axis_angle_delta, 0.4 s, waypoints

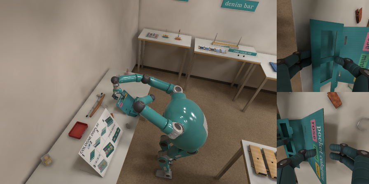R 621 -102 107, -18 1 -98, 98 -4 -18, 30, tips 0 -24 129, 12 23 131, -12 23 131. L 440 -84 34, 56 -4 -83, 83 -6 56, 55, tips 0 37 134, 12 -35 135, -12 -35 135. Base. Camera 247 1063 1307, 12 -73 -67, -98 -21 6

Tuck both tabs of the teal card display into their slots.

right position: -1.5 -0.1 -0.9; rotation: 0.07 1.00 0.01 0.9; gripper: 3.0; thumb: 0.0 0.0 0.0; index: 0.0 0.0 0.0; middle: 0.0 0.0 -0.1
left position: 0.0 0.0 0.0; rotation: 0.50 0.86 0.12 0.1; thumb: 0.0 -0.1 0.0; index: 0.0 0.0 0.0; middle: 0.0 0.0 0.0
base: 0.0 0.0 0.0
